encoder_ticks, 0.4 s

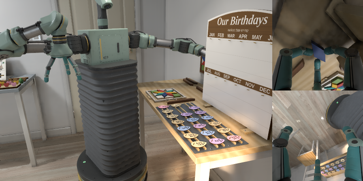R joints 99 80 -70 139 -118 137 101, 276 -353 258, 0 0 -100, 0 100 0, 142, tips 0 -82 147, 71 41 147, -71 41 147. L joints 76 57 -89 63 -114 95 -71, 520 487 22, -5 -11 -99, 68 -73 4, 31, tips 0 27 133, 19 -11 133, -18 -11 132. Torso joints 313. Base. Camera 1195 -625 468, -77 57 -31, 60 80 -4
3178,2963,1250,3628,704,3606,3192,142,0,-82,147,71,41,147,-71,41,147,2909,2700,1040,2760,750,3127,1237,31,0,27,133,19,-11,133,-18,-11,132,313,0,0,2048

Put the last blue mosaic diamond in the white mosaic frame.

3178,2964,1250,3628,704,3606,3193,142,0,-82,147,71,41,147,-71,41,147,2891,2825,1099,2987,744,3110,1598,16,0,22,131,16,-8,131,-16,-7,130,313,0,0,2048
